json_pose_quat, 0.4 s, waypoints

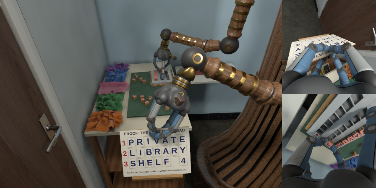R 539 -477 853, 15 -15 -98, 99 8 14, 19, tips 0 -18 179, 137 0 165, 0 20 179, -138 0 165. L 587 402 1028, 48 43 -76, 58 49 65, 4, tips 0 12 175, 11 0 175, 0 -12 176, -11 -1 176. Base. Camera 575 835 1484, 9 -83 -55, -100 -6 -8
{"right": {"position": [0.539, -0.477, 0.853], "rotation": [0.106, 0.678, 0.728, -0.002], "gripper": 0.019, "thumb": [0.000, -0.018, 0.179], "index": [0.137, 0.000, 0.165], "middle": [0.000, 0.020, 0.179], "ring": [-0.138, 0.000, 0.165]}, "left": {"position": [0.587, 0.402, 1.028], "rotation": [0.135, 0.393, 0.853, 0.317], "gripper": 0.004, "thumb": [0.000, 0.012, 0.175], "index": [0.011, 0.000, 0.175], "middle": [0.000, -0.012, 0.176], "ring": [-0.011, -0.001, 0.176]}, "base": [0.000, 0.000, 0.000]}

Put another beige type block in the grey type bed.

{"right": {"position": [0.539, -0.477, 0.846], "rotation": [0.107, 0.678, 0.727, -0.001], "gripper": 0.003, "thumb": [0.000, -0.016, 0.178], "middle": [0.000, 0.015, 0.178]}, "left": {"position": [0.587, 0.402, 1.029], "rotation": [0.135, 0.393, 0.852, 0.318], "gripper": 0.000, "thumb": [-0.005, -0.010, 0.159], "index": [-0.023, -0.018, 0.145], "middle": [0.018, 0.026, 0.142], "ring": [0.022, 0.015, 0.148]}}
